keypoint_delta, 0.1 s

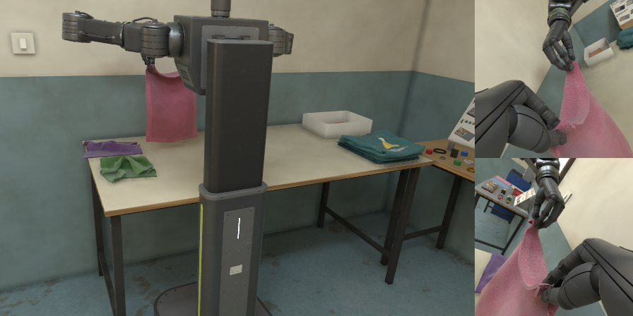R -206 257 1850, -29 95 -14, -96 -30 0, 0, tips 11 31 105, 17 44 106, 2 44 106, -10 39 102, -24 40 92. L -365 257 1771, 29 94 15, -58 30 -76, 2, tips 11 -31 105, 14 -45 106, 3 -45 106, -11 -39 102, -23 -40 92. Base. Camera 658, 2 36 93, 100 -6 0

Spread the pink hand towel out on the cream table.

R508462516477492490487493491t504526489i500485494m502491496r500500500l500500500 L490462507520492512514493505t505476490i502514494m500507497r500500500l500500500
